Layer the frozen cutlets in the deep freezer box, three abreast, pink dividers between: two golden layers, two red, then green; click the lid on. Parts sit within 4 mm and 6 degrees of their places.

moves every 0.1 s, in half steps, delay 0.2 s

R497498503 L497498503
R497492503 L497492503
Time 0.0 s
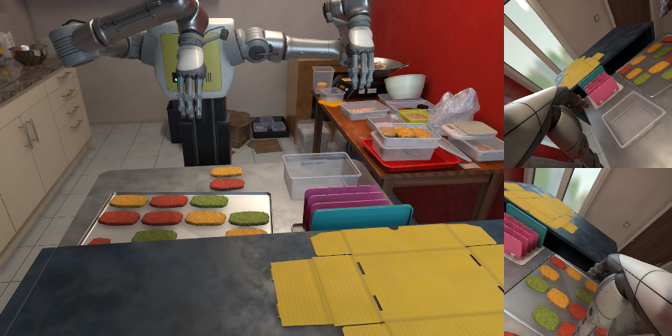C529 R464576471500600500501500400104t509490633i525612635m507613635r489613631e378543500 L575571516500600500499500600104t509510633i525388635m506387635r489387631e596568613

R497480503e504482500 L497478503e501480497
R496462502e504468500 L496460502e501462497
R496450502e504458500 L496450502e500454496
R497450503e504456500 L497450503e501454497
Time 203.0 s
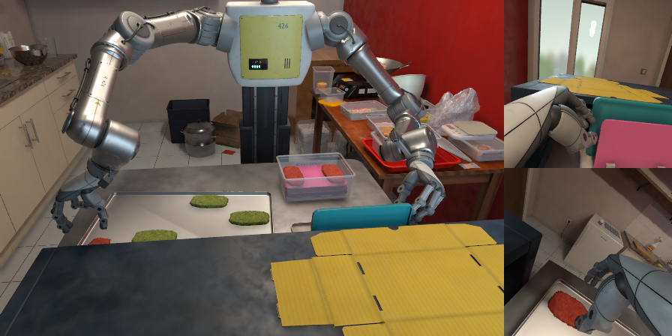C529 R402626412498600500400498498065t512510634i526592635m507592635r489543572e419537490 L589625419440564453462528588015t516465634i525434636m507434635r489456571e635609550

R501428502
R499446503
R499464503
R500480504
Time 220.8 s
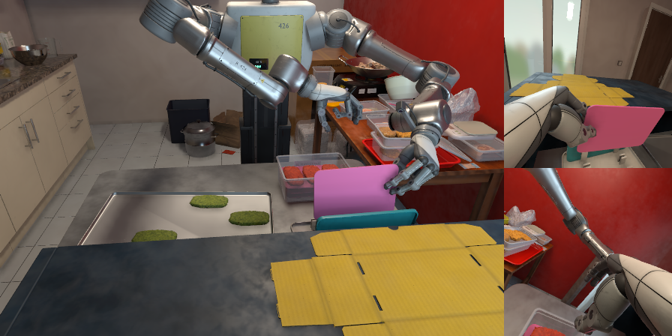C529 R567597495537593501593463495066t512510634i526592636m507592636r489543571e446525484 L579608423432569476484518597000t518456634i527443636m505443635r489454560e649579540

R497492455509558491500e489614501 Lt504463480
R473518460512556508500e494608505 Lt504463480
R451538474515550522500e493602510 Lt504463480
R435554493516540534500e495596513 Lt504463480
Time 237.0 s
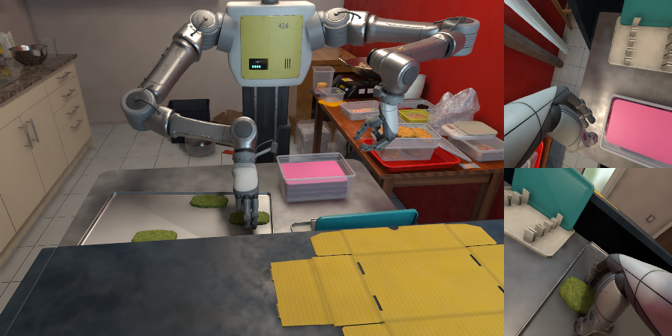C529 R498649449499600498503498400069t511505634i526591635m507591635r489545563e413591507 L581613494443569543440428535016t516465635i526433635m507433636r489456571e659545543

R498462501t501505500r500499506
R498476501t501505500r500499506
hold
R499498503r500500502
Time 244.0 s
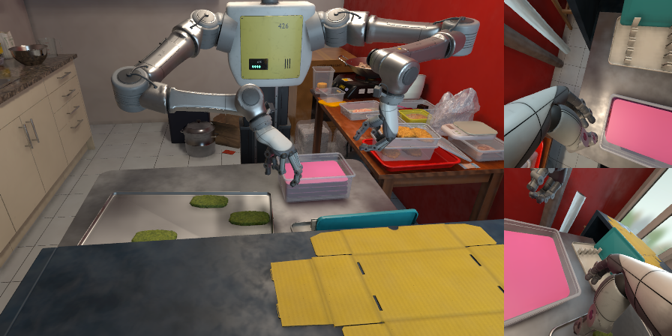C529 R520628469501600499574499433077t511504634i526597635m507597635r489543571e412573499 L581613494443569543440428535016t516465635i526433635m507433636r489456571e659545543

R461510467498540501500
R461510467498538501500
R461508467498538501500
R461508467500540500500e503508503
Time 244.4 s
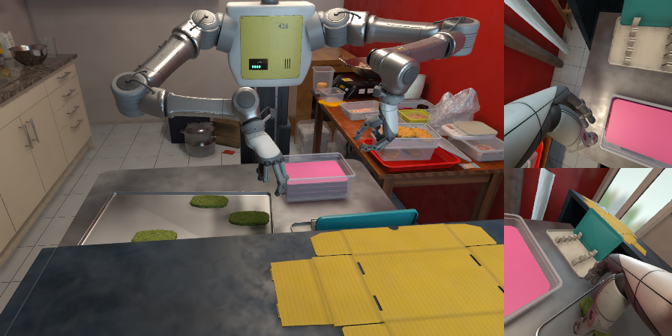C529 R511630461501600499548499412077t511504634i526597635m507597635r489543571e410578502 L581613494443569543440428535016t516465635i526433635m507433636r489456571e659545543

R461508467498540501500
R462508469498536501500
R467512476498532501500
R476522482500524500500
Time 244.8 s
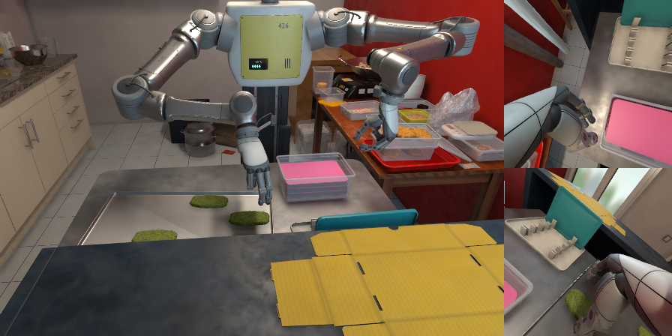C529 R503632453501600498522498402077t511504634i526597635m507597635r489543571e410581503 L581613494443569543440428535016t516465635i526433635m507433636r489456571e659545543

R487532491500514500500
R494526496
R496516502498502501500
hold
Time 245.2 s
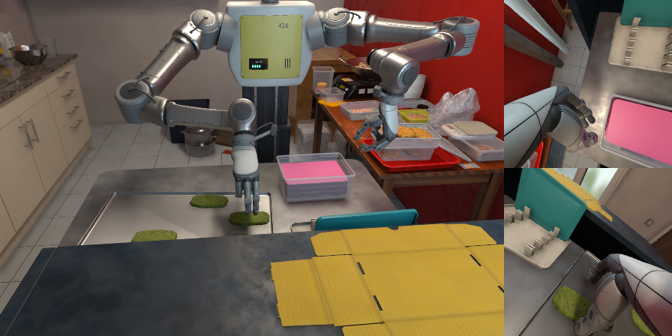C529 R498637449500600498504498400077t511504634i526597635m507597635r489543571e412585504 L581613494443569543440428535016t516465635i526433635m507433636r489456571e659545543

hold
hold
R499516503t500502500i500496500m500496500
R499534503t501503500i500495500m500495500
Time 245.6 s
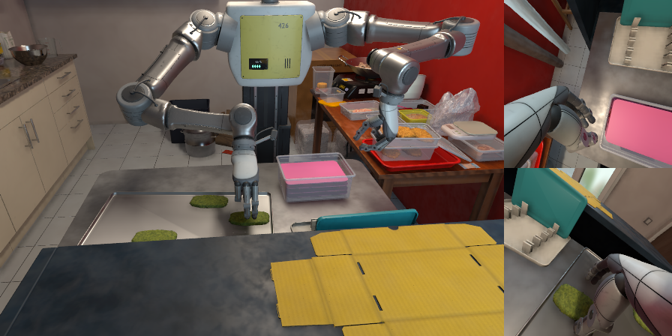C529 R498639449500600498503498400077t511504634i526597635m507597635r489543571e412586505 L581613494443569543440428535016t516465635i526433635m507433636r489456571e659545543

R497538503i500495500m500495500
R496532502t501503500i500495500m500495500e503512505
R498522501t501503500i500495500m500495500e503506501
R498516501t501504500i500495500m500495500
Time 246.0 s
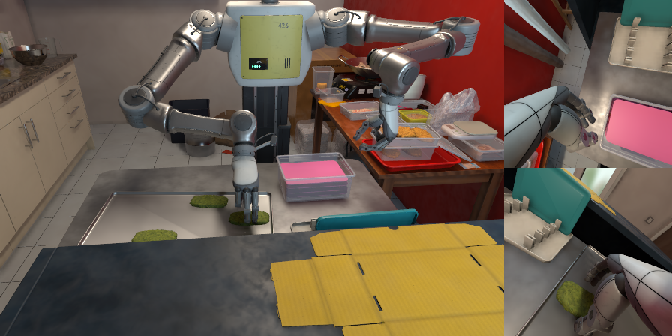C529 R498645449500600498503498400070t511507634i526593635m507593635r489543571e413589506 L581613494443569543440428535016t516465635i526433635m507433636r489456571e659545543

R499510503t501504500i500495500m500495500
Rt501504500i500495500m500499500
Rt501504500i500495500m500501500
Rt500501500i500499500m500499500
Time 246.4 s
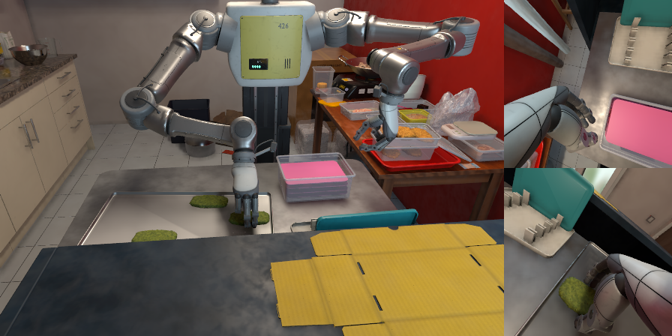C529 R498649449500600498503498400060t512510634i526586635m507587635r489543571e413590507 L581613494443569543440428535016t516465635i526433635m507433636r489456571e659545543

R498502501t500505500i500499500m500497500r500500499
Rt500508500i499497500m500495500r500500497
Rt500508500r500500497
Rt501509499i500496499m500497499r500500497
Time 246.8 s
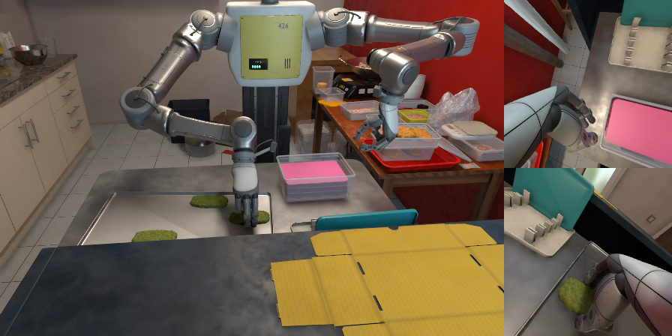C529 R498649449500600498503498400058t512511634i526584635m507585635r489543571e413590507 L581613494443569543440428535016t516465635i526433635m507433636r489456571e659545543

R499500503t501509499m500497499r500500497
Rt501509500r500500497
R498494501t501509500r500500497
R499478503t501509500r500501497
